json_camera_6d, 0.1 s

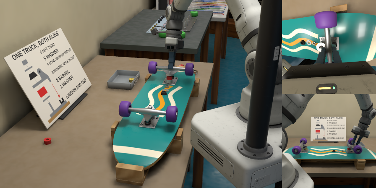R 131 -120 1497, -6 99 15, 26 -13 96, 20. Base. Camera 1489, -3 -90 -43
{"arm": {"position": [0.131, -0.120, 1.497], "rotation": [-0.964, -0.093, 0.250, 0.261, -0.126, 0.957], "gripper": 0.020}, "base": [0.000, 0.000, 0.000]}

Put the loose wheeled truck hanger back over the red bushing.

{"arm": {"position": [0.131, -0.118, 1.498], "rotation": [-0.963, -0.093, 0.253, 0.263, -0.128, 0.956], "gripper": 0.000}, "base": [0.000, 0.000, 0.000]}
